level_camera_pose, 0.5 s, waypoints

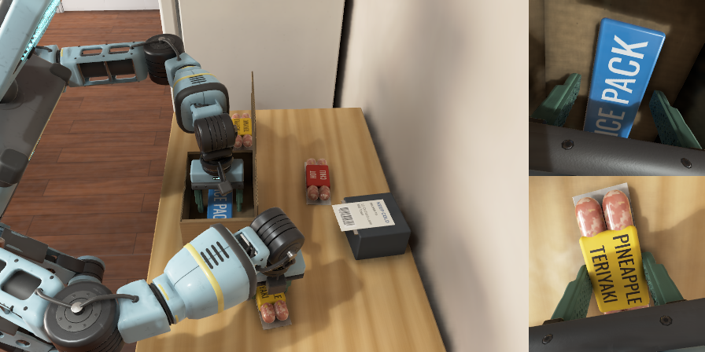R 11 804 580, -5 98 21, 97 0 23, 53. L -98 799 805, 0 100 1, -100 0 -4, 76. Base. Camera 1623, 0 66 75, 100 0 0
R503701395495598521597500523053 L476700451500600501400500496076 B500500500

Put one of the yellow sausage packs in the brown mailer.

R484680397492589545597496524050 L474676457502600500400502496076
